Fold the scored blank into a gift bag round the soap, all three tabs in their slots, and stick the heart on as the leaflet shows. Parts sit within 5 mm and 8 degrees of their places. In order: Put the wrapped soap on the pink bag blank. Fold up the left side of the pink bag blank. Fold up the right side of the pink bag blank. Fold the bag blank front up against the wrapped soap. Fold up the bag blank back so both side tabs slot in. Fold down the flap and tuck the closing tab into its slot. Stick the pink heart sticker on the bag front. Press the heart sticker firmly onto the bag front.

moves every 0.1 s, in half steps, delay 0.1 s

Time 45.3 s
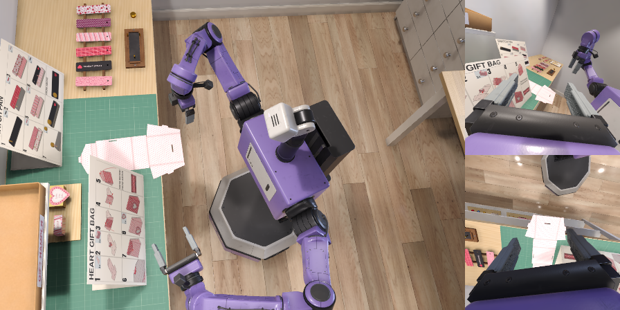C568 R487841423500600500544500410094e507829492 L481824308453507588587485547094e591818261

hold
R500496500 L500498500
R500490500e500490500 L500490500e500490500
R500478500e500478500 L500478500e500478500
R500464500e500464500 L500462500e500462500
R502450500e500452500 L502450500e500452500
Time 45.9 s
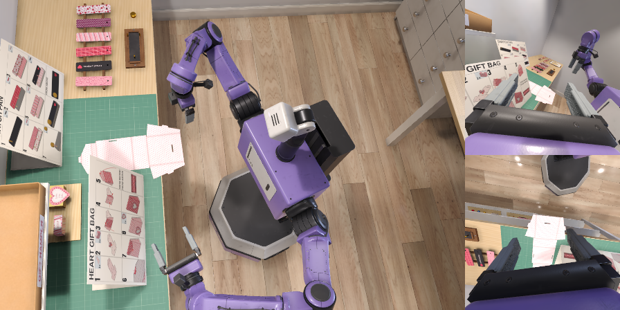C568 R487839423500600500544500410094e507828492 L481822308453507588587485547094e591817261

R502438500e502440498 L502438500e500444502
R500432500e502436498 L502434500e500440502
R500434500e502436498 L500434500e500440502
R500438500e500440500 L500440500e500442500
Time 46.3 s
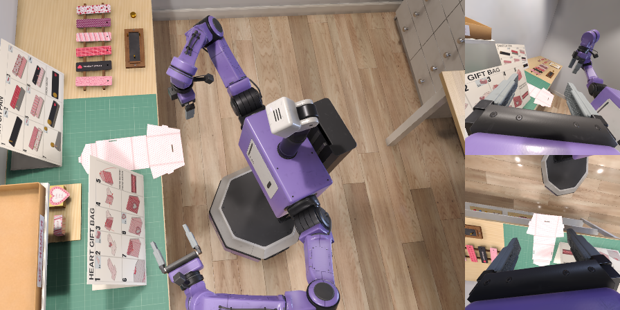C568 R487829423500600500544500410094e507817492 L482812308453507588587485547094e591807262

R500442500e500442500 L500442500e500442500
R500442500e500442500 L500442500e500442500
R500444500e500442500 L500442500e500442500
R500442500e500442500 L500440500e500442500
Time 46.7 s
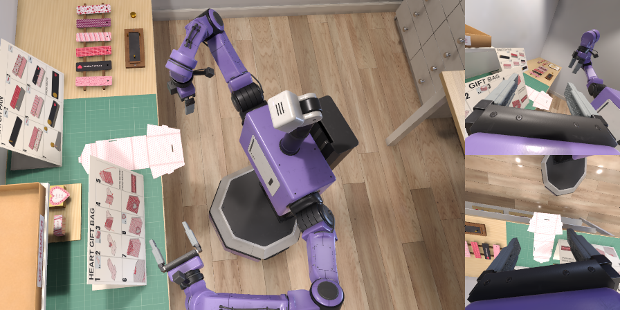C568 R487821423500600500544500410094e507811492 L482804308453507588587485547094e591801262

R500444500e500442500 L500442500e500442500
R500442500e500442500 L500442500e500442500
R500442500e500442500 L500444500e500442500
R500442500e500442500 L500442500e500442500
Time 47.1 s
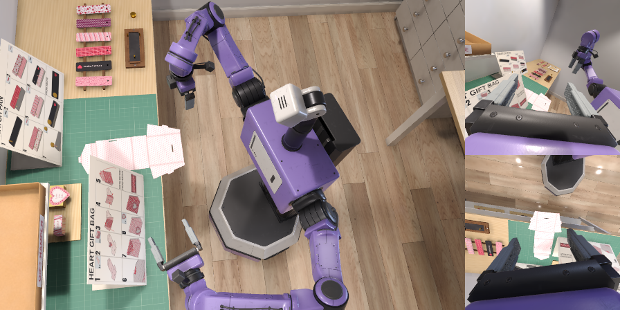C568 R487811423500600500544500410094e507799492 L481794308453507588587485547094e591790262

R500440500e500442500 L500442500e500442500
R500444500e500444500 L500444500e500442500
R500444500e500444500 L500444500e500444500
R500446500e500446502 L500446500e500444500
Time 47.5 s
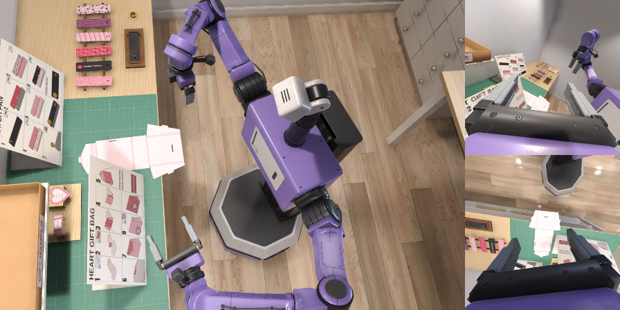C568 R487802423500600500544500410094e507791492 L481785308453507588587485547094e591781262

R502444500e500444500 L500444500e500444500
R502442500e500444500 L500442500e500444500
R502444500e500444500 L500444500e500444500
R500444500e500444500 L500444500e500444500
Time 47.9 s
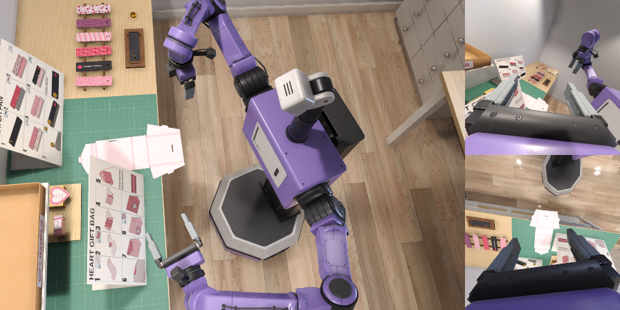C568 R487794423500600500544500410094e507782492 L481777308453507588587485547094e591772262

R500450500e500448502 L500448500e500446498
R500456500e497454504 L500456500e501448496
R500468500 L500468500e500460498
hold
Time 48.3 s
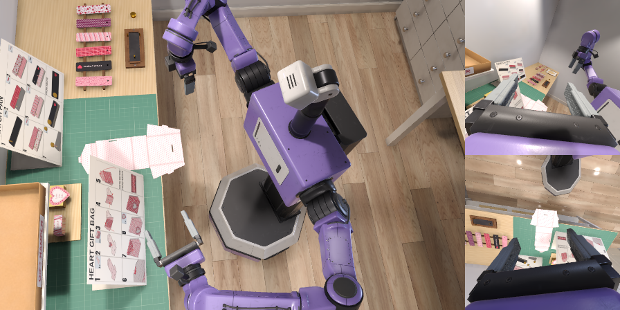C568 R487787423500600500544500410094e507776492 L481770308453507588587485547094e591766262

hold
hold
L500498500
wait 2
B501500500
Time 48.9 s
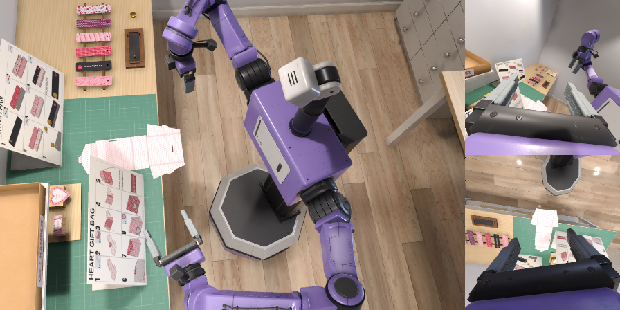C568 R487786423500600500544500410094e507774492 L481769308453507588587485547094e591763261

B508500500
B521500501
B537500501
B550500502
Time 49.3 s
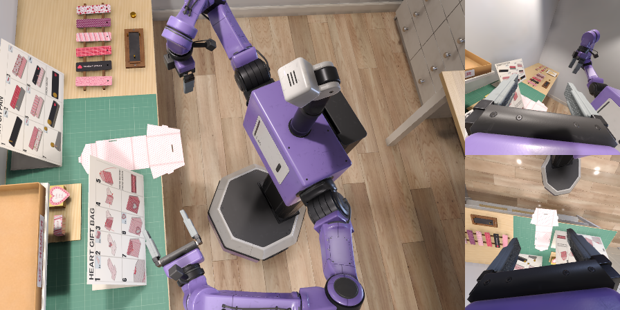C568 R485785421499600500544500410094e500774489 L479768306453507588587486548094e585763258

R485504493 B560500502
B566500502
B567500502
B564500502
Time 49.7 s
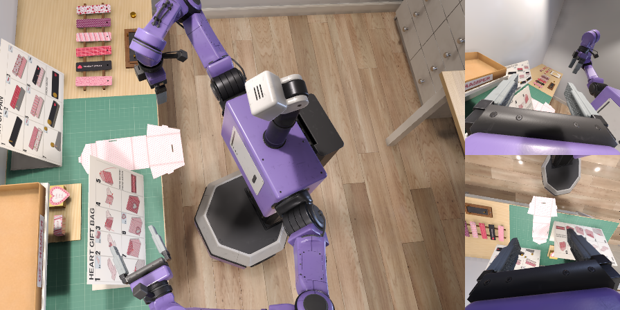C568 R461786409500600500545500411094e477774477 L455769294453507588587485548094e563763247

B558500502
B548500501
B535500501
B520500501
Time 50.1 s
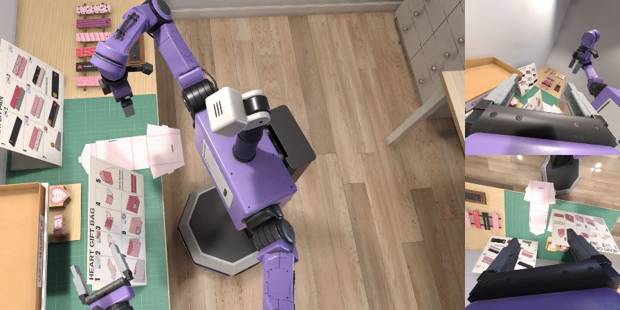C568 R443786400500600500545500411094e462774470 L438769285452507588586485548094e549763240

hold
hold
hold
hold
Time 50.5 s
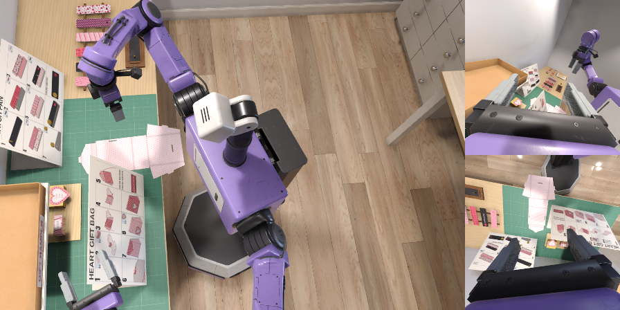C568 R439786398500600500545500411094e457774467 L434769282452507588586485548094e544763238

hold
hold
hold
hold
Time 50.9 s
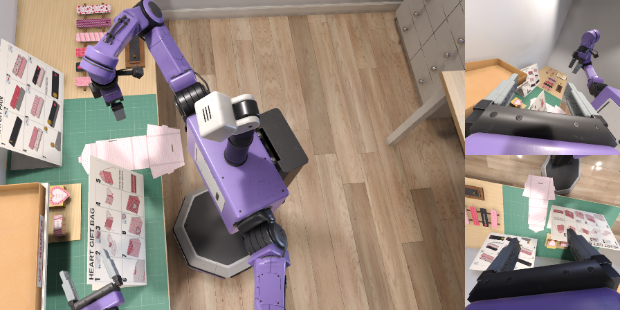C568 R438786398500600500545500411094e457774467 L434769282452507588586485548094e544763238

hold
hold
hold
hold
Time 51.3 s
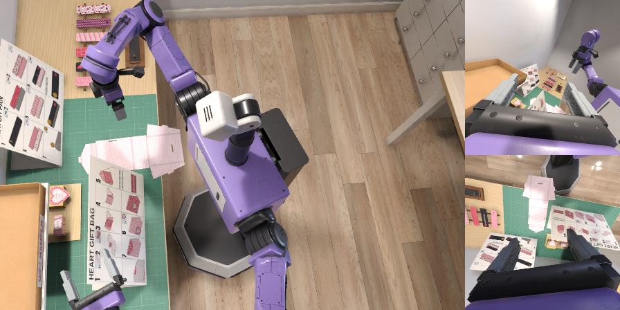C568 R439785398500600500545500411094e458774467 L434769283452507588586485548094e544763238

hold
hold
hold
hold
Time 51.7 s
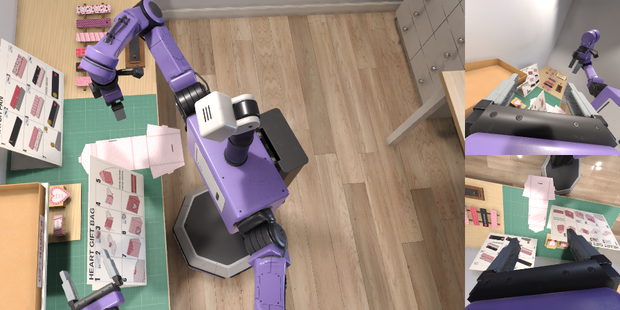C568 R439785398500600500545500411094e458774467 L434769283452507588586485548094e544763238

hold
hold
R480538490493514495462 L502532498491502502500
R460576478486526491500 L505566497483502503500
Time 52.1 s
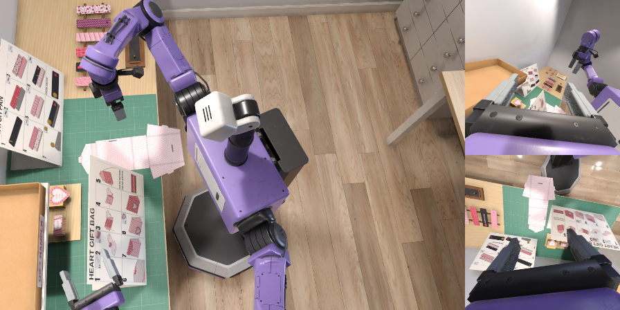C568 R439785398500600500545500411094e458774467 L434769283452507588586485548094e544763238

R439610467478538485500 L505596495475504503500
R428622463475544483500 L503608495471504504500
R422620460475546483500 L503610495471504504500
R423614458475546483500 L507606495471504504500
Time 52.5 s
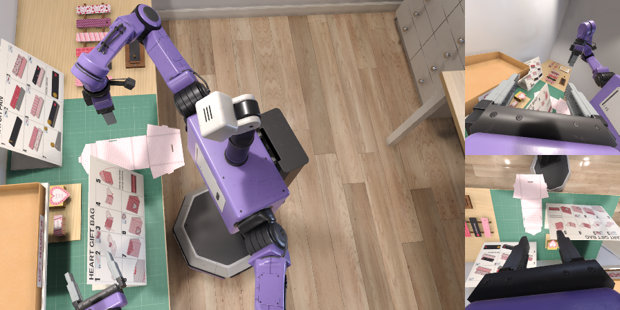C568 R432798394506599491530490405056e454783468 L435780282453515587587492548094e544764237

R421606456475546483500 L507578495479504504500
R418598451475544481500
R413590448478544479500
R409582447478544477500
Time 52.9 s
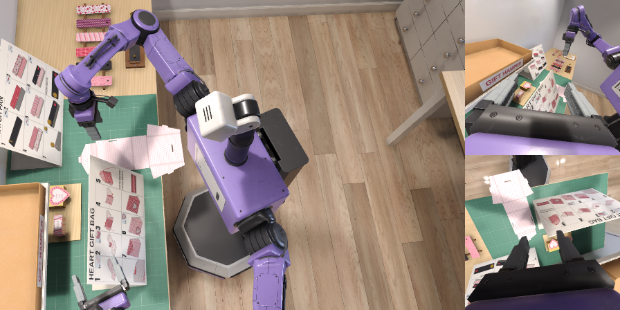C568 R420815387513596477505476403056e453789469 L436793281454525586588500547094e543765237

R407572447482546476500e462486466
R407562447485546474500e455486458
R409558447487546473500
R412560450492544470500
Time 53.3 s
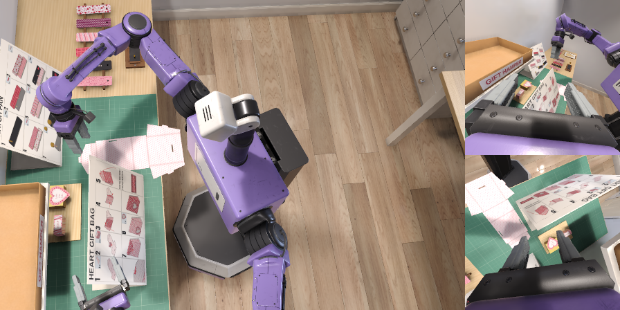C568 R405828378519591463476468408056e446786462 L436794281455526585588500547094e543765237

R418568459496546471500 L500500500
R427580467500546469500
R440596476504546472500
R453612480506546473500
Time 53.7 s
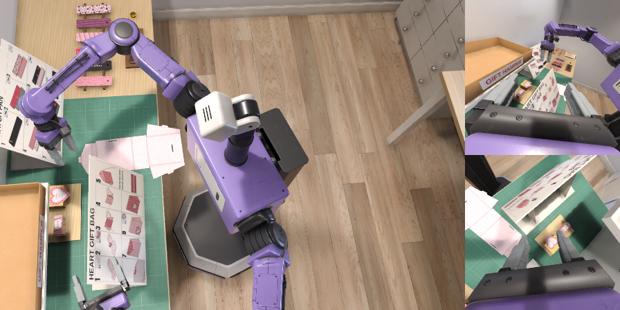C568 R393838372525587456450473418056e438785453 L436794281455526585588500547094e543765237

R463626480507548475500
R471632474509550477500e466532456
R475632462508550479500
R476624448508552481500
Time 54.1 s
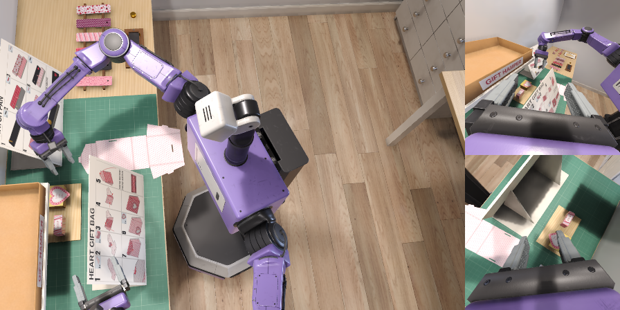C568 R387857368525585454429484432056e433788446 L436794281455526585588500547094e543765237

R473612431507552485500
R470598416505554487500
R467582402504554489500
R463568389502556488500
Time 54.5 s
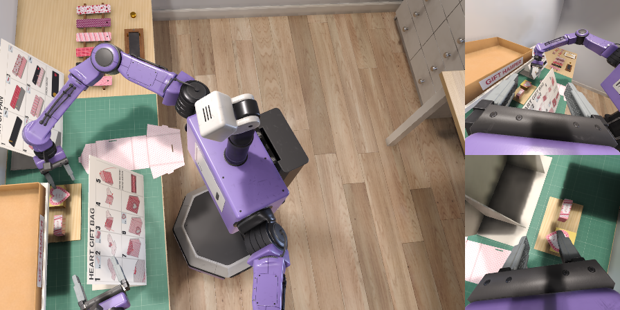C568 R383872360521585451414493450056e429792438 L436794281455526585588500547094e543765237

R459556378500556490500
R457548377500552492500e478530396
R468532406499540496500e487524424
R481516441
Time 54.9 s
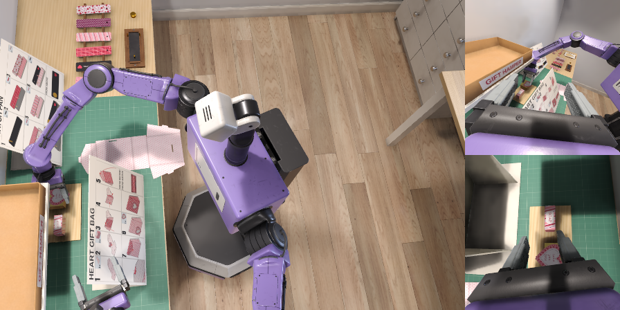C568 R378882343512584447403499476056e424796423 L436794281455526585588500547094e543765237

hold
hold
hold
hold
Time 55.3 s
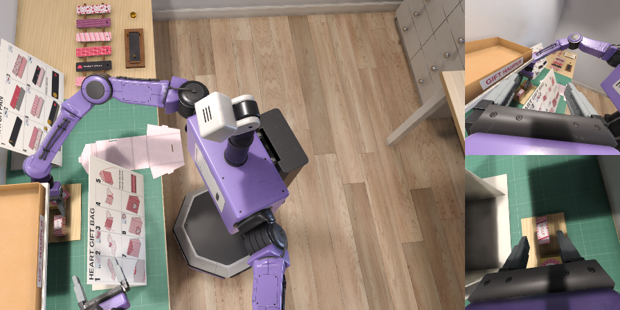C568 R375884335508584446401500486056e423798417 L436794281455525585588500547094e543765237

R502520492500504500500
R505540485500508500500
R507556477500510500500
R506558471
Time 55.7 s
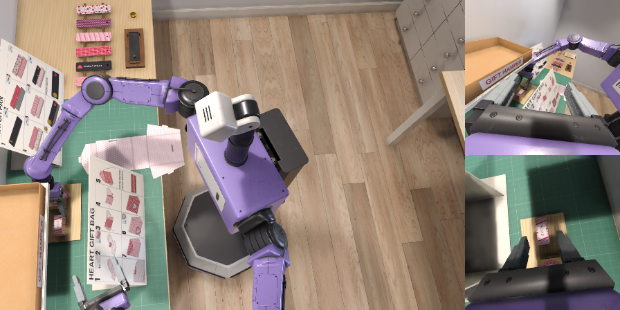C568 R376886335507584446401500488056e423799416 L436794281455525585588500547094e543765237

R504558468500504500500
R505554466
R503540476
hold
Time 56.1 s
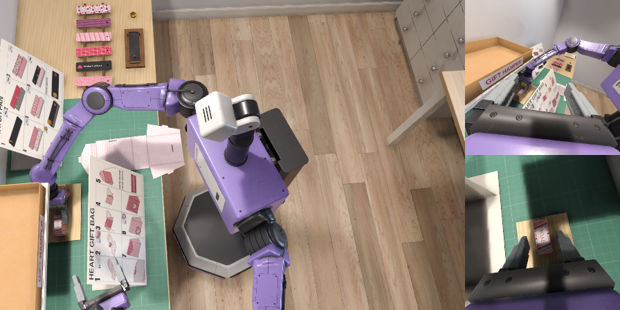C568 R376895330505584446400500491056e423804410 L436794281455526585588500547094e543765237

R501508494
hold
hold
hold
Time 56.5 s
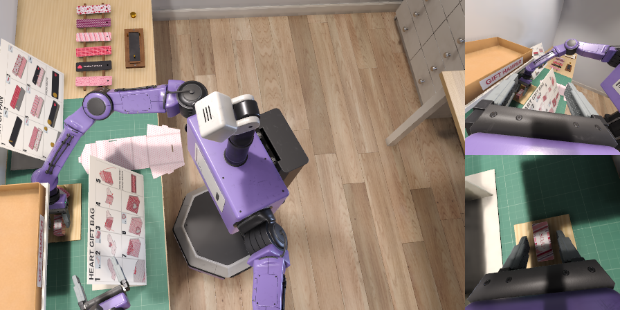C568 R377898328505584446400500491056e423806408 L436794281455525585588500547094e543765237

R500500500500500500492
hold
R500500500500500500492
hold
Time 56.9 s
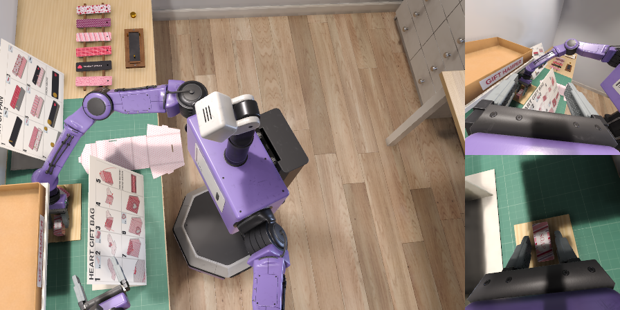C568 R377898328505584446400500491040e423806408 L436794281455525585588500547094e543765237

R500498500500500500492
hold
R500500500500500500492
hold
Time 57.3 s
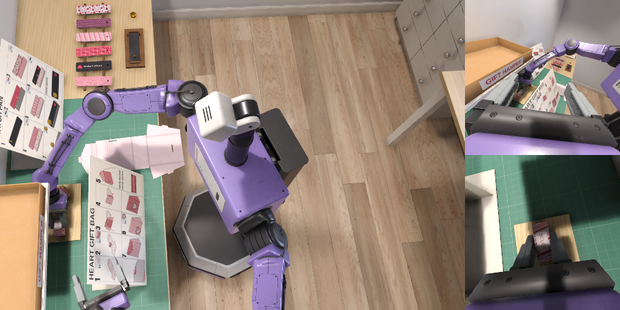C568 R377898328505584446400500491029e423806408 L436794281455525585588500547094e543765237

hold
hold
R500500500500500500492
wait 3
R500496500
R500480500
R500462500
R500444500
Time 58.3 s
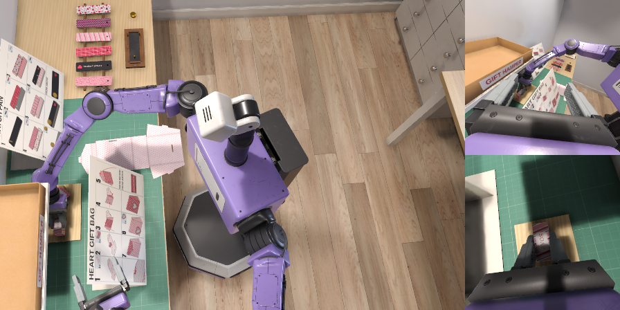C568 R377896328505584446400500491029e423805409 L435794281455525585588500547094e543765237

R500440502e498460518
R502452502e497476516
Re500486512
R500488500
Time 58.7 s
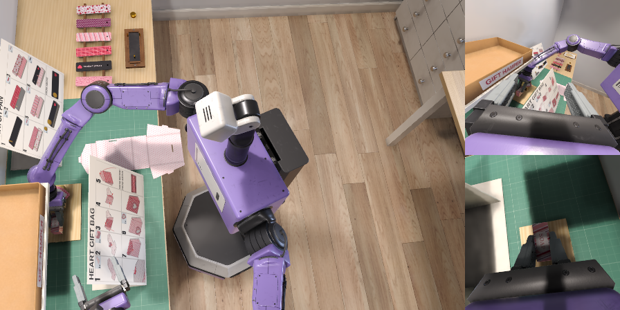C568 R377889328505584446400500491029e423800411 L436794281455525585588500547094e543765237

hold
hold
hold
R504470531485494503500
R509444567472488507500
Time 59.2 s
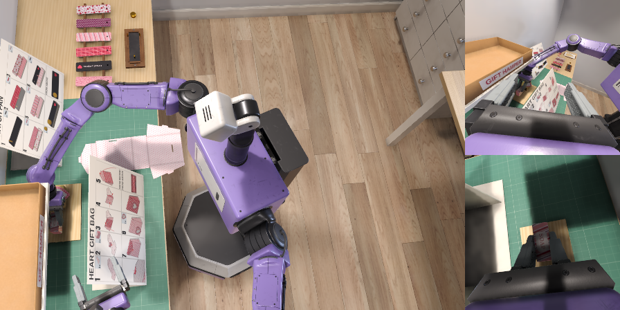C568 R377888328505584446400500491029e423800411 L436794281455525585588500547094e543765237

R514422601460482508500
R525416619456480507500
R535426629458482506500
R545440631463486503500
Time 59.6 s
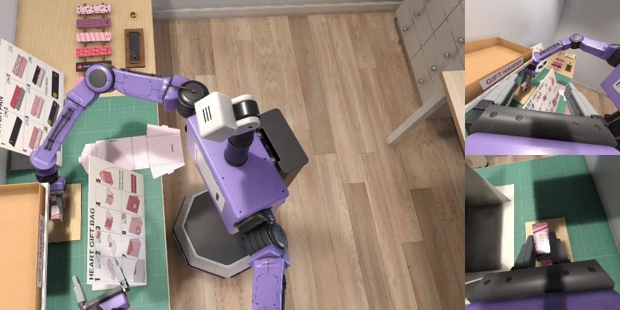C568 R379878342507573432402494483029e428799436 L436794281455525586588500547094e543765237

R557462632470490496500e575520635
R569480632477492491500e581520622
R577498634487496485500
R583512633496500481500
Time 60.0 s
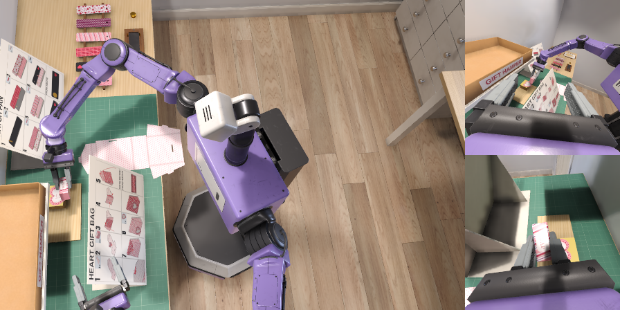C568 R386872359511562422402492480029e436801452 L436794281455525586588500547094e543765237

R590526628505506476500
R596536621512508472500
R599540614522512470500
R603542606531512467500
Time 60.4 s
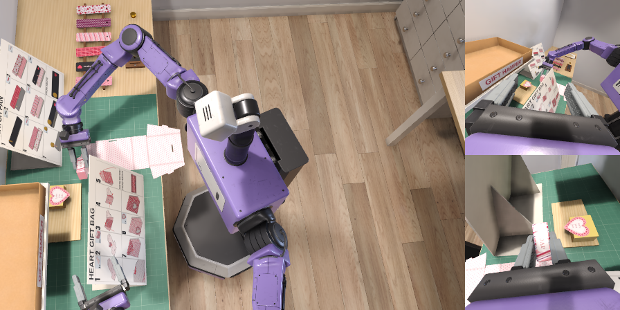C568 R398875379515561422402502482029e449802466 L436794281455525586588500547094e543765237

R609544595538512473500
R618542585540510482500
R626544572539502498500
R634546562532496513500
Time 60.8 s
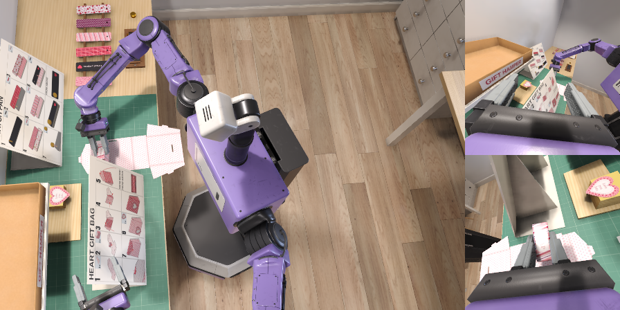C568 R414881395520571432402518490029e463802475 L436794281455525586588500547094e543765237

R636550554523488527500
R631554547516484534500
R605556533508484530500
R573554521506486522500
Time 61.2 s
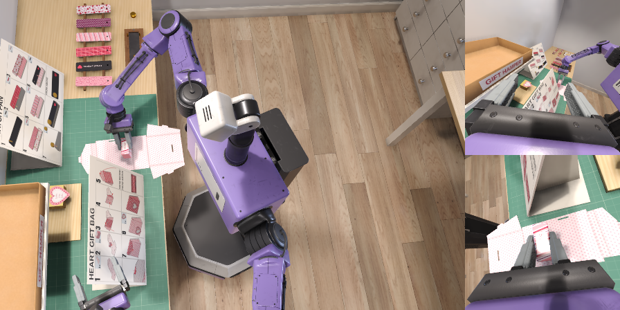C568 R434889404514582444401510489029e481802482 L436794281455525586588500547094e543765237

R541540510502492513500
R517524506
R505510503
hold
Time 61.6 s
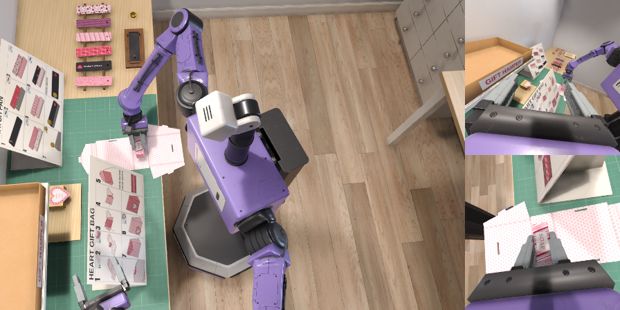C568 R443896407510584446401500483029e488801483 L436794281455526585588500547094e543765237

hold
hold
R501508496500500500490
R501516494
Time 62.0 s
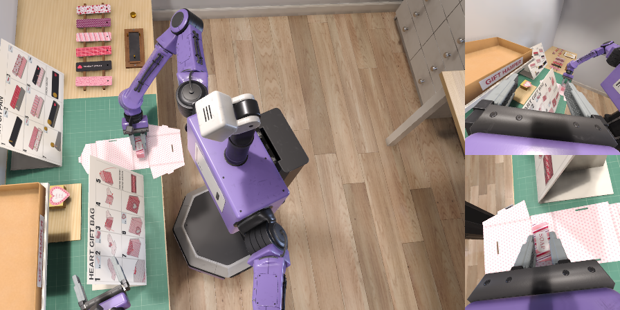C568 R444896407509584446401500483029e488801483 L436794281455525585588500547094e543765237

R501522494
R500520498
R500514500
R502508500500500500523
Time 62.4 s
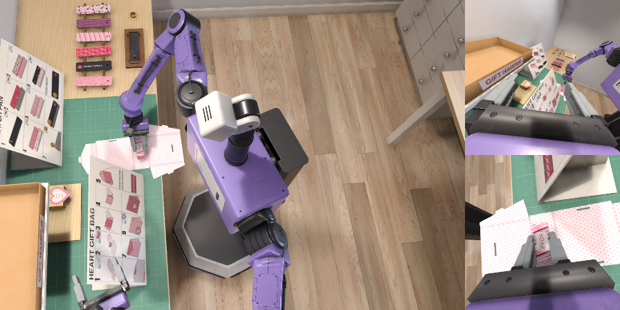C568 R444900406509584446401500483029e485802482 L436794281455526585588500547094e543765237

hold
hold
R500500500
hold
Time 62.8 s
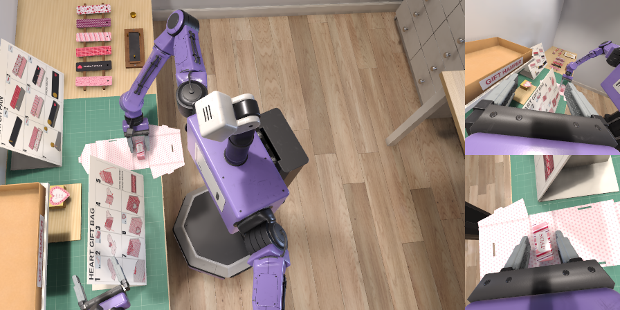C568 R444900406509584446401500483052e485802482 L436794281455525585588500547094e543765237

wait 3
R499476506
R499454514
R499434524
R504426531
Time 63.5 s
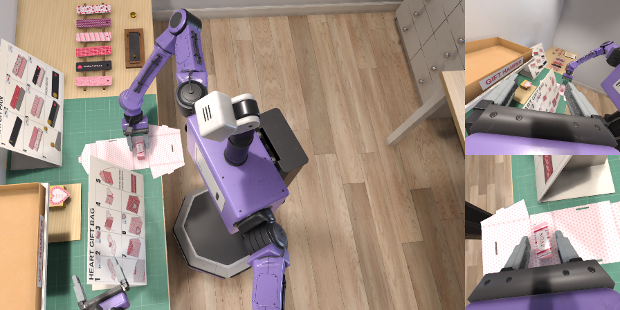C568 R443895408509584446401500483052e490801483 L435794281455525585588500547094e543765237

R510428541
R518430551
R527434560
R528438565
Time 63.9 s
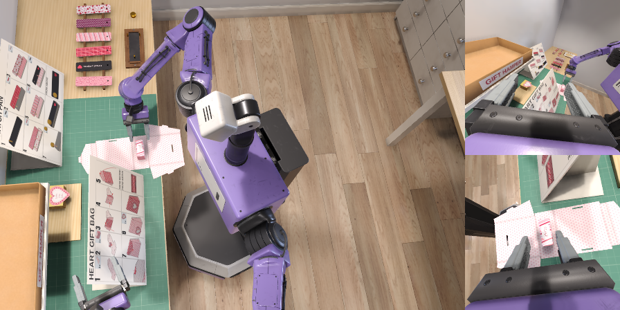C568 R445886413509584446401500483052e499798483 L436794281455525586588500547094e543765237

R525454550
hold
hold
hold
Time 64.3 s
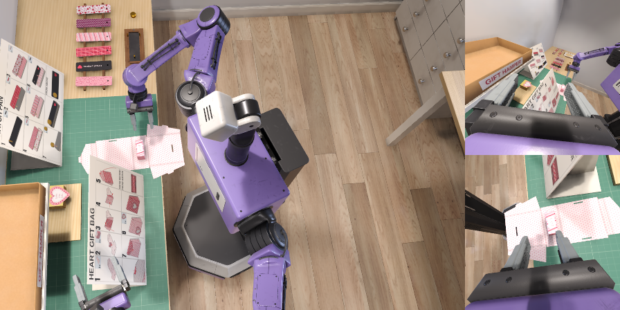C568 R448879421509584446401500483052e511794482 L436794281455525585588500547094e543765237

hold
hold
hold
B499500503
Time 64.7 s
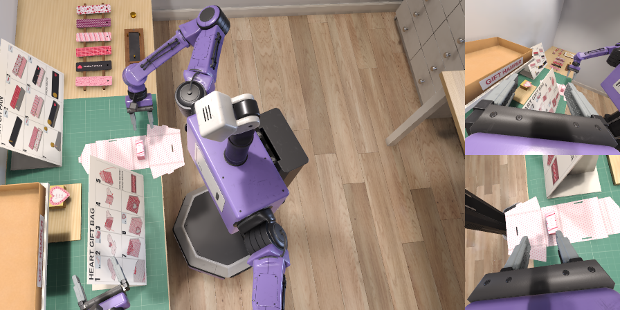C568 R448879421509584446401500483052e511794482 L436794281455526585588500547094e543765237

B497500508
B494500515
B492500521
B489500527
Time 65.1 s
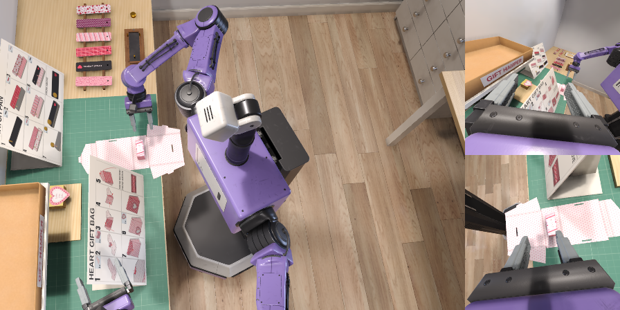C568 R448879419511584446402500480052e509794481 L440794279452526584587500550094e549765238

B487500533
L502500499 B484499539
R500500500 B482499544
B480499549
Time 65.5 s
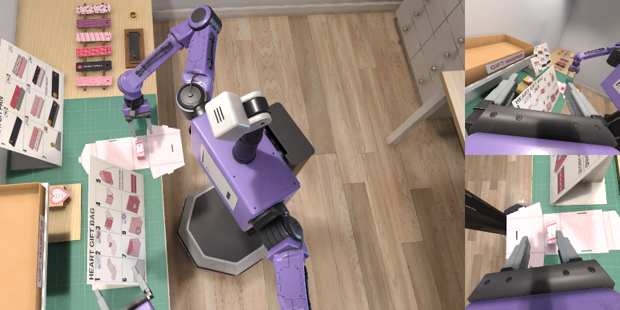C568 R448879412517584448405500470052e502794481 L454794272444526578581500558094e567765242

B478499554
L502498501500498500500 B476499560
B474498565
R500498500 B472498569
